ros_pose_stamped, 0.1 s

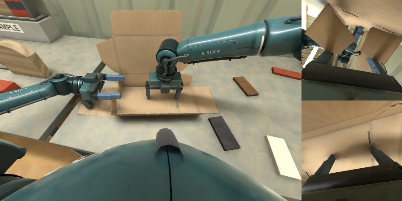R 447 -7 866, 9 1 -100, 10 -99 0, 109. L 414 158 939, 12 -99 -4, 98 12 -12, 98. Base. Head 6 51. Camera 103 8 1257, 63 7 -78, 11 -99 0
right_pose: {position: {x: 0.4474, y: -0.0066, z: 0.8657}, orientation: {x: -0.998, y: -0.050, z: -0.043, w: 0.002}}
right_gripper: {position: 0.1095}
left_pose: {position: {x: 0.4144, y: 0.1577, z: 0.9392}, orientation: {x: 0.446, y: 0.569, z: -0.490, w: 0.487}}
left_gripper: {position: 0.0982}
base: {forward: 0.0000, left: 0.0000, turn_left: 0.000}
head: {pan: 0.107, tilt: 0.891}

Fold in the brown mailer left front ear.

right_pose: {position: {x: 0.4480, y: -0.0071, z: 0.8583}, orientation: {x: -0.998, y: -0.046, z: -0.042, w: 0.002}}
right_gripper: {position: 0.1097}
left_pose: {position: {x: 0.4155, y: 0.1568, z: 0.9234}, orientation: {x: 0.452, y: 0.572, z: -0.483, w: 0.485}}
left_gripper: {position: 0.0802}
head: {pan: 0.107, tilt: 0.890}
